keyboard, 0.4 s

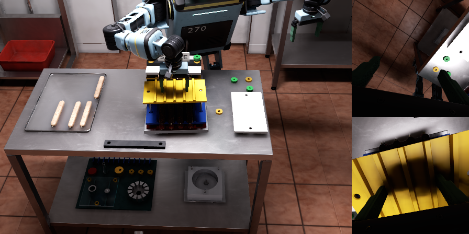R -37 1039 1271, 0 100 1, -100 0 0, 91. L 533 937 1486, 0 100 -1, -96 0 -29, 110. Base. Camera 1228, -2 69 73, 100 3 0

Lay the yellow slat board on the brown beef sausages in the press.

R> d1 f6 x21
